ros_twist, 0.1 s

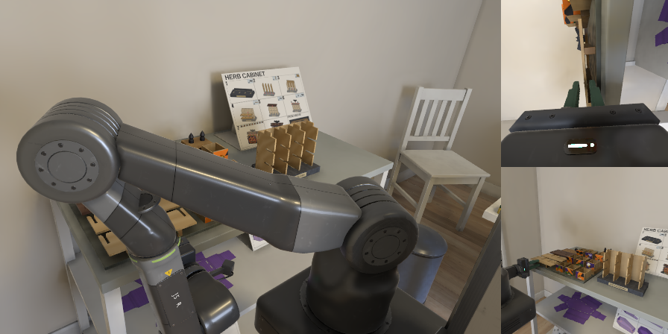R 419 198 33, 100 -1 0, 0 0 -100, 19. Base. Camera -162 448 547, 68 -58 -45, -62 -78 7

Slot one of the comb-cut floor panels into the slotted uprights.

twist: {linear: {x: 0.073, y: -0.004, z: -0.005}, angular: {x: 0.00, y: 0.00, z: 0.00}}
gripper: {position: 0.019}
cmd_vel: {linear: {x: 0.000, y: 0.000}, angular: {z: 0.00}}
